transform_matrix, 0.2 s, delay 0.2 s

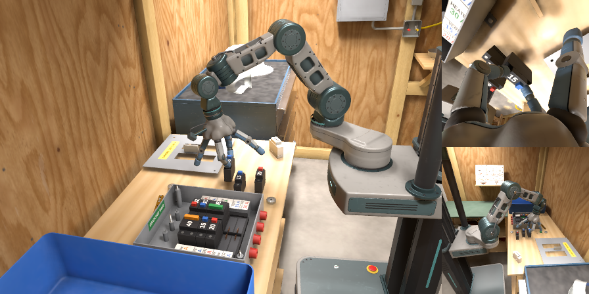R 503 39 99, -24 1 -97, -4 -100 0, 38, tips 0 -28 156, 113 0 147, 0 29 156, -113 0 146. Base. Camera 331 1069 704, 17 -87 -47, -99 -16 -6
matrix: 0.970 -0.040 -0.238 0.503 -0.040 -0.999 0.007 0.039 -0.238 0.002 -0.971 0.099; gripper: 0.038; thumb: 0.000 -0.028 0.156; index: 0.113 0.000 0.147; middle: 0.000 0.029 0.156; ring: -0.113 0.000 0.146
base: 0.000 0.000 0.000

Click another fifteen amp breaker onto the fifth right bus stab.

matrix: 0.943 0.271 -0.192 0.499 0.276 -0.961 0.002 0.064 -0.184 -0.055 -0.981 0.147; gripper: 0.023; thumb: 0.000 -0.012 0.148; index: 0.105 0.000 0.153; middle: 0.000 0.002 0.143; ring: -0.102 0.000 0.153
